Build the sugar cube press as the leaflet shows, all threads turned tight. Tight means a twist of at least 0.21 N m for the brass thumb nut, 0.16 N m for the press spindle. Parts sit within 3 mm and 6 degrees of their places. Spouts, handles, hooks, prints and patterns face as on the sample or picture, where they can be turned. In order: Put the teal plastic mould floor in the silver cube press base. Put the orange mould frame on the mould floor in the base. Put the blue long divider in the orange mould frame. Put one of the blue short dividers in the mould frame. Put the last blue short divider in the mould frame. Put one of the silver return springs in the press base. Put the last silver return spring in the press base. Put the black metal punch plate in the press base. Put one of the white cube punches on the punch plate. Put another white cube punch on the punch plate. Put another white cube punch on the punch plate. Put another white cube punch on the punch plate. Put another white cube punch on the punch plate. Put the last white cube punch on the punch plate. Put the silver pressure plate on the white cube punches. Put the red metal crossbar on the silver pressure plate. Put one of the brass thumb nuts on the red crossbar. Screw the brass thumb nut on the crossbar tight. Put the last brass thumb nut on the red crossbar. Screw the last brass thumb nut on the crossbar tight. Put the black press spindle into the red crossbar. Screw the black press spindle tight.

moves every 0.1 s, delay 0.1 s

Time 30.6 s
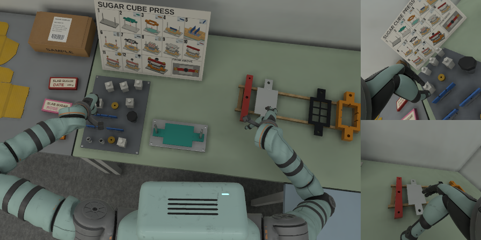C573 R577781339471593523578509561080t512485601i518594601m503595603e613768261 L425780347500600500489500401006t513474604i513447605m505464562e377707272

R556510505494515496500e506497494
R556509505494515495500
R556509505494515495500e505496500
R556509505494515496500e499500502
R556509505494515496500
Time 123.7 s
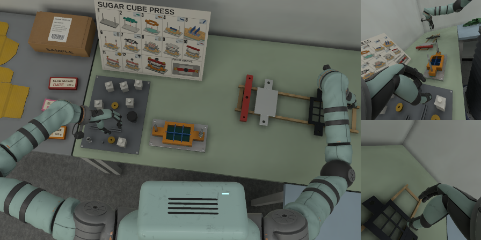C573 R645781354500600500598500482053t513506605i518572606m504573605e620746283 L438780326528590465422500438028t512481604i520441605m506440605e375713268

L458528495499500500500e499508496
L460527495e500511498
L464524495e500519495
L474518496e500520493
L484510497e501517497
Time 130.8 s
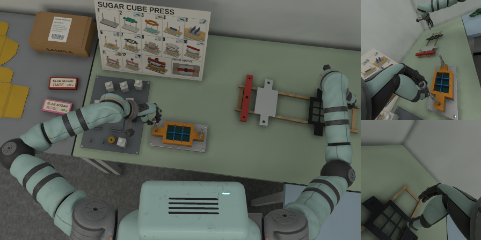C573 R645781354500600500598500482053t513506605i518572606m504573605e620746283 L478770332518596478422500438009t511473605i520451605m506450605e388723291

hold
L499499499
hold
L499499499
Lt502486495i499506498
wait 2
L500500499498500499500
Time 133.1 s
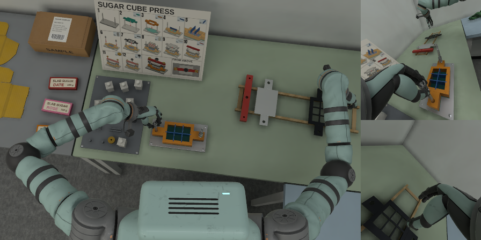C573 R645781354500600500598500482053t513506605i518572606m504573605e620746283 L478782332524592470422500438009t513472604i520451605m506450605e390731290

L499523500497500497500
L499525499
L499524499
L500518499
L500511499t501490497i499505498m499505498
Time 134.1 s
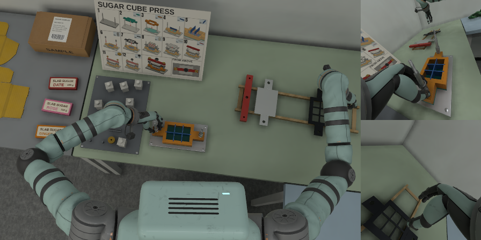C573 R645781354500600500598500482053t513506605i518572606m504573605e620746283 L478797332526591467422500438013t513475604i520449605m505448605e392740288

Lt500505500i500493500m500493500
Lt500507500i500492500m500493500
Lt500505500
hold
hold
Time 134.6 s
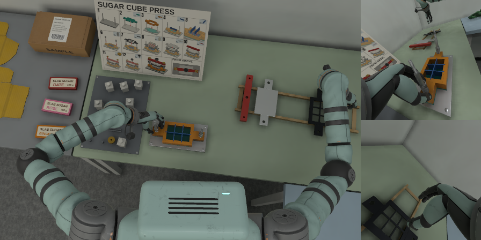C573 R645781354500600500598500482053t513506605i518572606m504573605e620746283 L478797332526591467422500438028t512481604i520440605m505440605e392740288

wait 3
R500491499 L495494505
R500487499 L490489511
R500506499 L487485514
R499530499 L486480516t500498500i500502500m500502500
R500540499 L488469511t501495499m500502499
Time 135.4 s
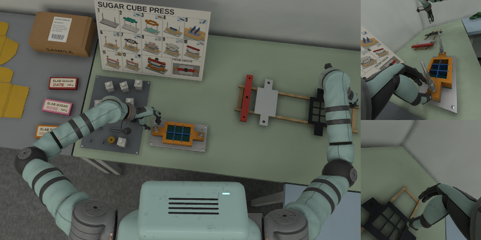C573 R645782354500600500598500482053t513506605i518572606m504573605e618748283 L474792337526591467422500438028t512481604i520440605m505440605e391736289

R500539498e479525501 L487461504501500501500t500498500m500502500
R500528498e482519502 L476467501506501504500t500496500i499502500m500502500
R499518498 L464479500511503508500t500502500i499500500m500499500
R499508498 L457487500513504510500t500501500m500499500
R499502498 L456492500514504510500
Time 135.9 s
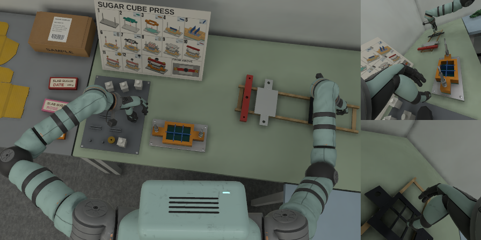C573 R645799354500600500598500482053t513506605i518572606m504573605e611757283 L460777340518596478420501440023t513478604i520442605m505442605e383723283

R500500499 L458494500513504509500
L462494501512503509500
L471495500509502507500
L481496500506502505500m500501500
L491497500
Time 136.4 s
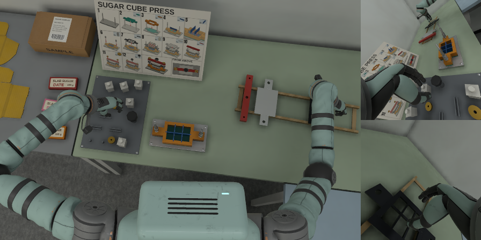C573 R646800354500600500598500482053t513506605i518572606m504573605e611757283 L440775341502600498417500445024t513479604i519442605m505442605e377715272

L497499499501500501500
hold
hold
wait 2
L501498499
hold
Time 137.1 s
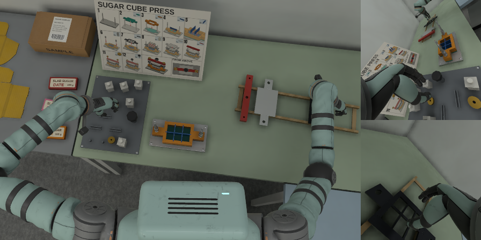C573 R646800354500600500598500482053t513506605i518572606m504573605e611757283 L438774342500600500417500445024t513479604i519442605m505443605e377715272

L501499499
hold
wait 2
R500505499
R500511499
R499514499
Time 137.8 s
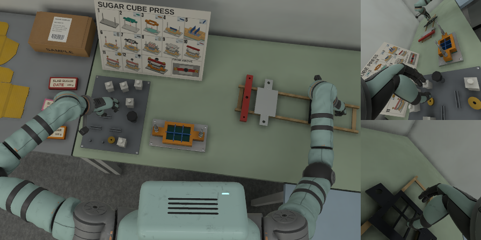C573 R646803354500600500598500482053t513506605i518572606m504573605e610758283 L438775342500600500416500445024t513479604i519442605m505443605e377715272

R500513500
R500507499
R500501499
hold
Rt500502500i500499500m500497500
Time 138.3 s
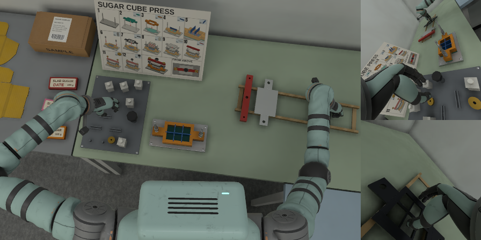C573 R646807354500600500598500482053t513506605i518572606m504573605e608759284 L438775342500600500416500445024t513479604i519442605m505443605e377715272

Rt500504500i500496500m500495500
Rm500495500
Rt500504500i500496500m500495500
Rt500504500i500496500m500495500
Ri500495500m500495500
Rt500498500i500495500m500495500
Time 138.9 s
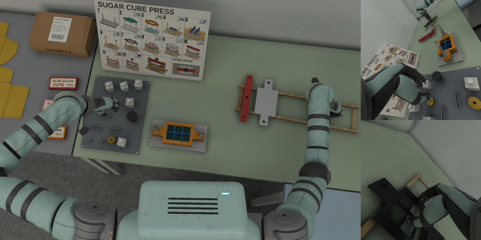C573 R646807354500600500598500482042t513511605i517566606m504565605e608759284 L438775342500600500416500445024t513479604i519442605m505443605e377715272

Ri500494500m499500500
Rt500505499i500497499m500499499
Rt501514498i500495499m500498499
Rt501521497i500491498m500494499
Rt501520497i500490498m500494499
Rt501520496i500488497m500492498
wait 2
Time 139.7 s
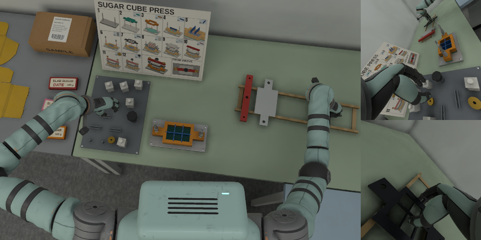C573 R646807354500600500598500482038t513512604i517563605m503564605e608759284 L438775342500600500416500445024t513479604i519442605m505443605e377715272

Ri499488498
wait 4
R500497499
R500496499
R500494499
R499493498
R499493498
hold
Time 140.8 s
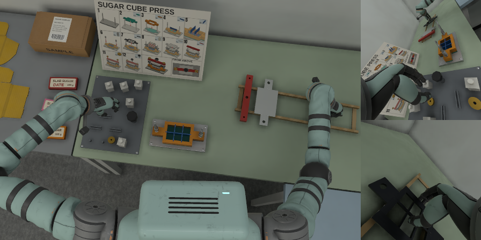C573 R646805354500600500598500482038t513512604i517563605m503564605e609759283 L438775342500600500416500445024t513479604i519442605m505443605e377715272

hold
R500496499
hold
hold
R499496499
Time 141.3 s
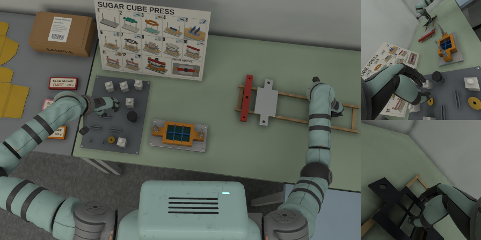C573 R646805354500600500598500482038t513512604i517563605m503564605e609758283 L438775342500600500416500445024t513479604i519442605m505443605e377715272

R499494499
R499491499
R500489499
R500484499
R499477499
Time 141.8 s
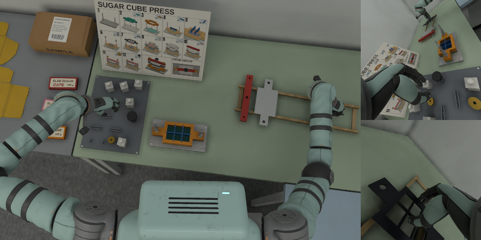C573 R646800354500600500598500482038t513512604i517563605m503564605e610757283 L438775342500600500416500445024t513479604i519442605m505443605e377715272

R493466498500499500500
R484459497500496500500
R467467495500490501500
R452478493500485501500e512495489
R446486491499483501500e509497491
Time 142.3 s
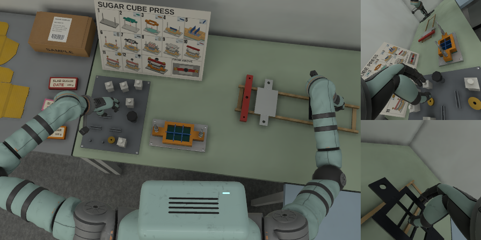C573 R632785352501600501600500496038t513512604i517563605m503564605e618753279 L439775342500600500416500445024t513479604i519442605m505443605e377715272

R444489491499482501500e506497496
R444491492499482501500e503497500
R445490493499482501500e500495504
R445490492500481501500e498494508
R444490492500481501500
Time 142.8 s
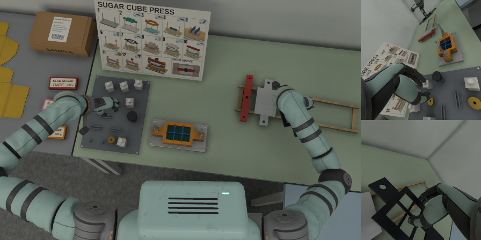C573 R602780348501600500595499530038t513512604i517563605m503564605e620751279 L438775342500600500416500445024t513479604i519442605m505443605e377715272

R444490492499482501500
R444489492499482501500e492488521
R444489492500482501500e489490522
R444489493500482501500e485490524
R444489493499481502500e482490526
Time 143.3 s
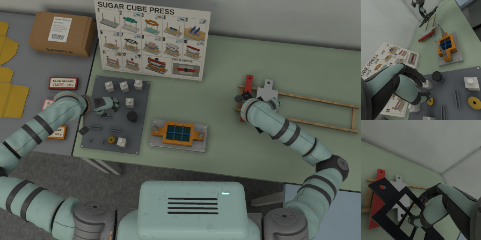C573 R571776344501600501580499560038t513512604i517563605m503564605e615745290 L438775342500600500416500445024t513479604i519442605m505443605e377715272

R445489492499481501500
R444489492500482501500
R444488492500482501500
R444489492500481501500
R444489492500481501500
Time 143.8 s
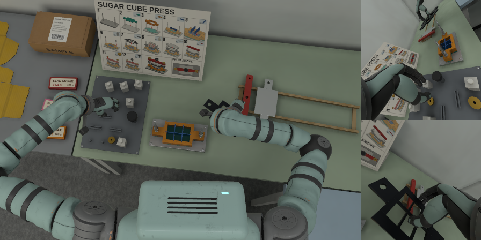C573 R541772340501600500554499584038t513512604i517563605m503564605e600741304 L438775342500600500416500445024t513479604i519442605m505443605e377715272

R445489492499482501500
R445489492499482501500
R445489492500482501500
R447490492500482501500
R454494493500484502500
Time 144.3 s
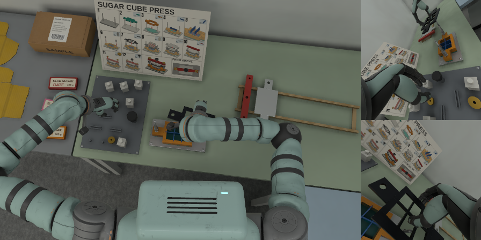C573 R511767336501600500523500597038t513512604i517563605m503564605e578741311 L438775342500600500416500445024t513479604i519442605m505443605e377715272

R464499494500488502500
R480506496500494501500
R493511498
R499509499
R501503499
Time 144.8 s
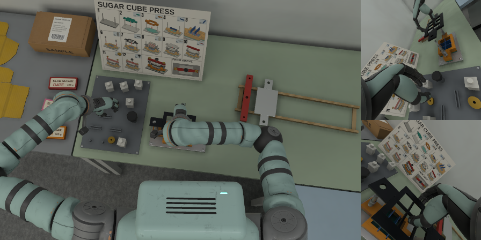C573 R500771334500600500512500599038t513512604i517563605m503564605e570747309 L438775342500600500416500445024t513479604i519442605m505443605e377715272

R501499499
hold
hold
hold
hold
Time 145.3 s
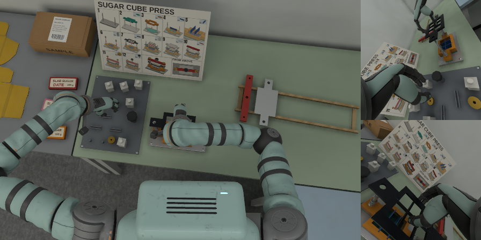C573 R500772334500600500512500599038t513512604i517563605m503564605e570748308 L438775342500600500417500445024t513479604i519442605m505443605e377715272

hold
hold
Rt500519497
hold
hold
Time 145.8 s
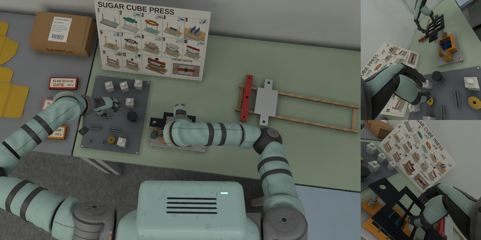C573 R500772334500600500512500599039t512512605i517563605m503564605e570748308 L438775342500600500416500445024t513479604i519442605m505443605e377715272

R502501500499499500500
R502506501499498499500
R501512500
R501516499
R501515498
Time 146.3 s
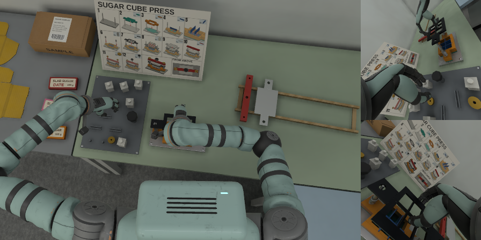C573 R500778335501600499510501599039t512512605i517563605m503564605e570753305 L438775342500600500416500445024t513479604i519442605m505443605e377715272

R501511498
R501507499
R501505499
hold
hold
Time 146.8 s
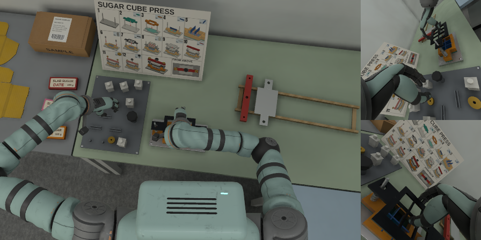C573 R500782335501600499510501599039t512512605i517563605m503564605e570756303 L438775342500600500416500445024t513479604i519442605m505443605e377715272

hold
R500496499501501500500 L501498499
R499492499501502500500
hold
hold
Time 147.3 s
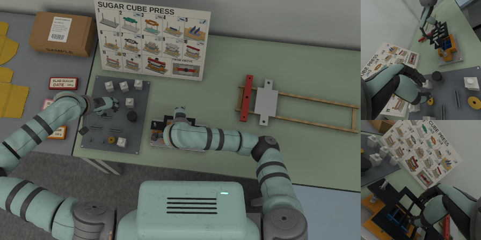C573 R500781335501600500512500599039t512512605i517563605m503563605e569755304 L438775342500600500416500445024t513479604i519442605m505443605e377715272

hold
Rt502520496
hold
R501497499
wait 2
R501498500499501500500
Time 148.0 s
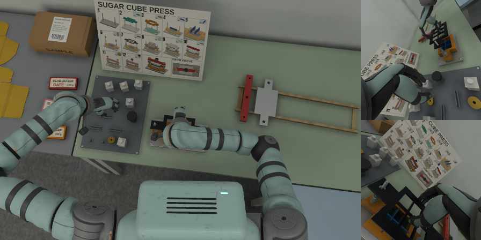C573 R500781335501600500512500599039t512512605i517563605m503563605e569755304 L438775342500600500416500445024t513479604i519442605m505443605e377715272

R501499501498501500500
hold
R500498499
R500498498
R501498498
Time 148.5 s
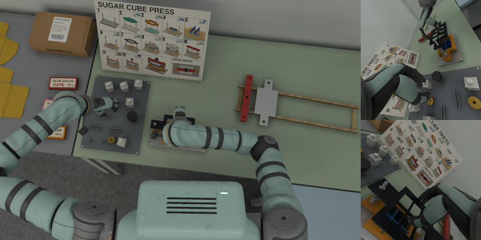C573 R500781335501600498513502599039t512512605i517563605m503563605e569755304 L438775342500600500416500445024t513479604i519442605m505443605e377715272

R502498498
R502498498
hold
R502498499
R502499500
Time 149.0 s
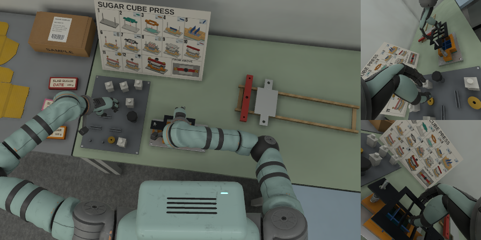C573 R500782335501600498513502599039t512512605i517563605m503563605e569755304 L438775342500600500416500445024t513479604i519442605m505443605e377715272

hold
R500498500
hold
R500498499
R500498498
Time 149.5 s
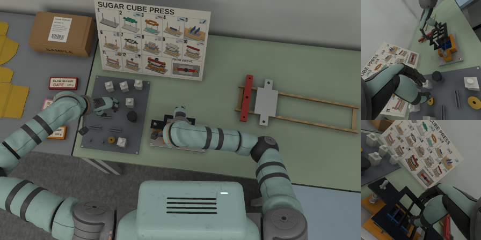C573 R500782336501600498513502599039t512512605i517563605m503563605e569756303 L438775342500600500416500445024t513479604i519442605m505443605e377715272

R500498498
R500498498
R501499498
hold
hold
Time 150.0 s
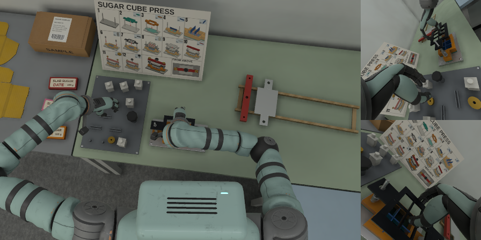C573 R500783335501600498513502599039t512512605i517563605m503564605e569756303 L438775342500600500416500445024t513479604i519442605m505443605e377715272

R501498499
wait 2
R501506499
R501514499
R501514499
R501512499t502515498i500491499m500494499
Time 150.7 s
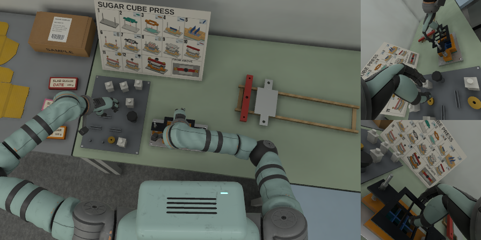C573 R500788335501600498513502599039t512512605i517563605m503563605e569760300 L438775342500600500416500445024t513479604i519442605m505443605e377715272

R501507498t501505500i500497500m500498500
Rt500499500i500501500m500501500
Rt500499500i500501500m500501500
Rt500499500i500502500m500502500
R501498499t500498500i500502500m500502500
Rt500496500i500506500m500505500
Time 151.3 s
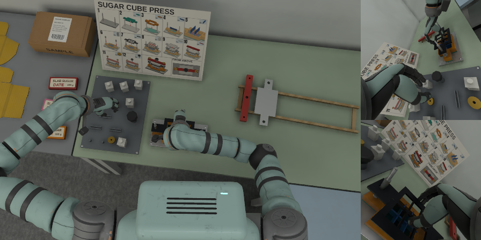C573 R500790335501600498513502599043t512509605i517565606m503566605e569761299 L438775341500600500416500445024t513479604i519442605m505443605e377715272

Rt500497500
Rt500499500
Rt500501500
hold
hold
R502490499 L501491498
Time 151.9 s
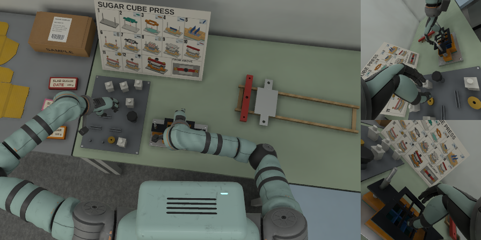C573 R500790335501600498513502599050t512508605i517571606m503570605e569761299 L438775341500600500416500445024t513479604i519442605m505443605e377715272

R504482500501501500500t500497500i500504500m500504500 L502486495
R511479503502506502500t500491500i500509500m500510500 L506496484500502500500
R520480505503511503500t500486500i500514500m500515500 L510509471500503500500
R526481507505514504500t500483498i500514498m500517499 L512519464500504500500
R530483508506516505500t500484495i500514495m500516496 L513525462500505500500
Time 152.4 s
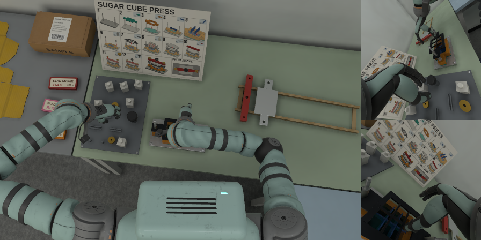C573 R507781338497600503527498596079t512494604i518586605m503585606e575755303 L442777331500600500414500448024t513479604i519442605m505443605e375712268

R530484508505517505500 L512528467500504500500
R530484508505517504500i500509496 L509528475499503500500
R530485508505517504500 L505523485
R530486509505517505500 L502516494
R530487509506517505500 L501509499
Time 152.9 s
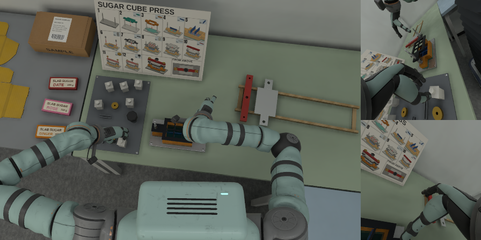C573 R524773343490598515557493582080t512484601i517592603m503595602e586748305 L445791320500600500412500452024t513479604i519442605m505443605e375718265

R531488508506517504500 L501503499
R532490508505517504500
R532492509505516504500e519489497
R532494509505516504500e519487497
R532496509506517504500e518489496
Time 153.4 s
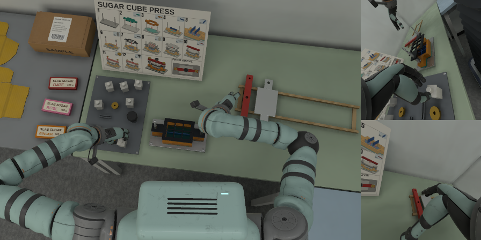C573 R541768349488595529580492559080t512483600i517593603m503596602e597741304 L445792320500600500412500452024t513479604i519442605m505443605e375719265

R532498509507517501500
R532500509507517499500e513488499
R532502509507517499500e511489499
R531504508507517499500e509490499
R531506508507516499500e507494498
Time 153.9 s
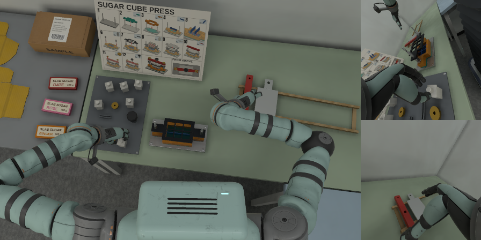C573 R558769356500590544595487529080t512483600i517593603m503596602e605735303 L445792320500600500412500452024t513479604i519442605m505443605e375719265

R531508509507516499500e505497498
R530509509507517499500e502499498
R529510508507517498500e500503498
R528512508508517498500e499508497
R528512508508516499500e498511497
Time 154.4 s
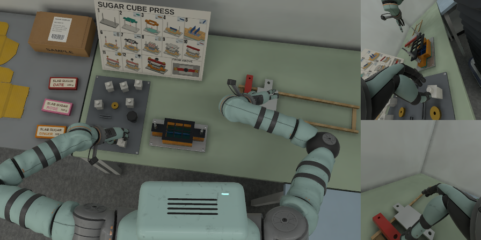C573 R575775362517583553598483495080t512483600i517593603m503596602e606736302 L445792320500600500412500452024t513479604i519442605m505443605e375719265

R527510509507515499500
R525510507506514499500
R519507505505511499500
R513504503503507500500
R506501501502504500500
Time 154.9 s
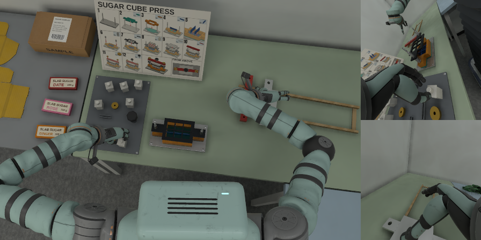C573 R587780366531578555594484471080t512483600i517593603m503596602e605741300 L445792320500600500412500452024t513479604i519442605m505443605e375719265

hold
hold
hold
R501498499
L501502499
L501507499
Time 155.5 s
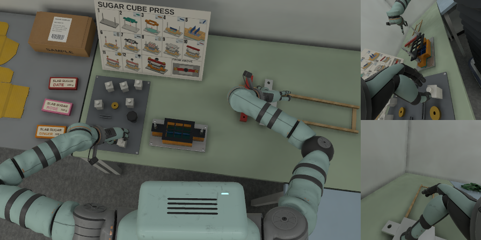C573 R588781366532577555594483469080t512483600i517593603m503596602e605741300 L446792320500600500412500452024t513479604i519442605m505443605e375720265

L501510500
L501511500
L501508499501501500500
hold
L500499499500500500500
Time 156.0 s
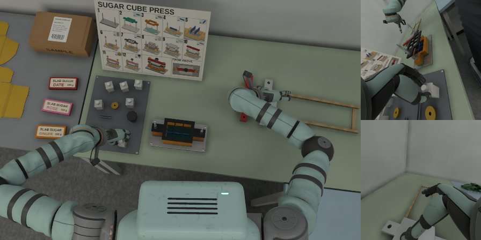C573 R588781366532577555594483469080t512483600i517593603m503596602e605741300 L446797320500600500412500453024t513479604i519442605m505443605e376724265

hold
Lt500496500i501505500m500505500
hold
R500499499 Lt500496500i500505500m500505500
Lt500497500i500505500m500505500
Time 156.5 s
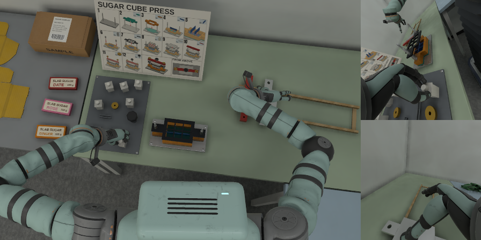C573 R588781366532577555594483469080t512483600i517593603m503596602e605741300 L446797320500600500412500453015t513475604i520447605m505447605e376723265

Lt500497500i500505500m500505500
Lt500497500i500506500m500505500
Lt500496500i500506500m500505500
Lt500501500i500506500m500500499
Lt500498499i499502499m500502499
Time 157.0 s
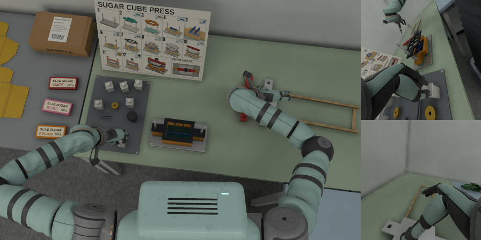C573 R588781366532577555594483469080t512483600i517593603m503596602e605741300 L446797320500600500412500453008t513474605i521453606m506452606e376723265

Lt501492498i499502498m500504498
Lt501488497i499503498m499505498
Lt501491498i499503499m499504499
hold
Lm500504498
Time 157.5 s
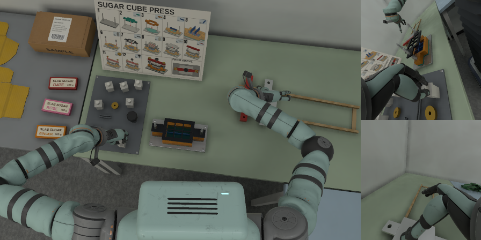C573 R588781366532577555594483469080t512483600i517593603m503596602e605741300 L446797320500600500412500453006t513472604i520453606m505453606e376723265

L501499499
Li499504498
Lt500492497m500504498
hold
hold
